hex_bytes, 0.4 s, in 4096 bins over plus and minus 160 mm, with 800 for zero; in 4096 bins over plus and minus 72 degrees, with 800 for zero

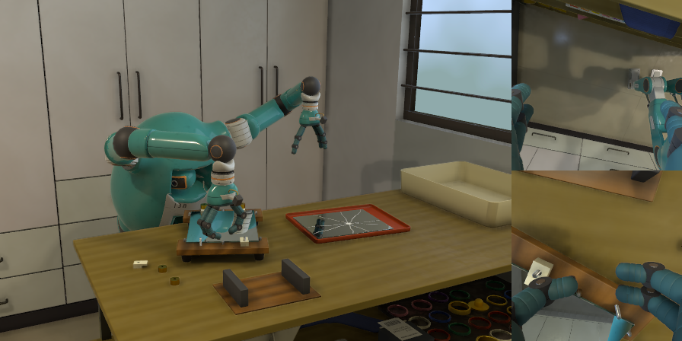R -85 549 1403, 0 100 -1, -79 -1 -61, 34, tips 0 -26 130, 12 25 131, -12 25 131. L 203 469 2120, 0 100 1, -79 0 -61, 126, tips 0 75 145, 12 -74 147, -12 -74 147. Base. Camera 640, 0 26 97, 100 0 0

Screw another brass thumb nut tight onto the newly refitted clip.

807CB28087FC801681BC1800800800800800800800800800800800800800800800000800800800800800800800800800800800800
